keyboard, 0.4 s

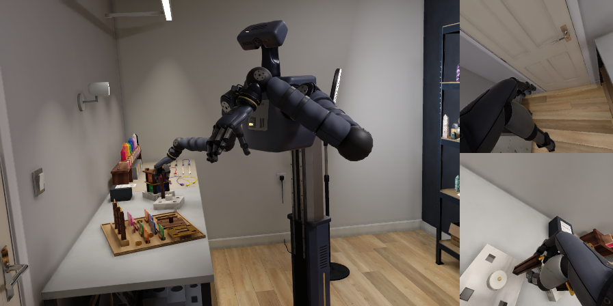R -395 491 2271, -2 100 -1, -99 -2 13, 15, tips 15 26 124, 15 68 125, 6 43 73, -10 41 64, -21 39 59. L -14 189 1163, 0 100 0, 84 0 54, 96, tips 15 12 123, 21 -106 124, 4 -106 125, -13 -107 122, -28 -104 102. Base. Camera 625, -1 16 99, 100 6 0

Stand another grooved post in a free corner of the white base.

R> r40 s1 z3 thumb 0 -1 0 index 1 2 0 ring 0 -2 1
